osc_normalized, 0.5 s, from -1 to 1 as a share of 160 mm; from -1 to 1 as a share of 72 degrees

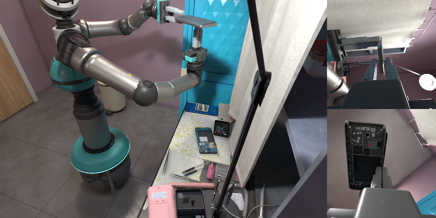R 447 -313 1101, 0 0 100, 99 11 0, 1. L 404 -253 1114, 13 -99 -2, 0 -2 100, 18. Camera 19 -903 1246, 35 72 -60, 90 -44 -1

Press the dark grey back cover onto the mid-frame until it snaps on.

[0.000, -0.001, 0.000, 0.000, 0.000, 0.000, 1.00, 0.042, -0.292, -0.022, 0.010, 0.004, -0.016, 0.54]
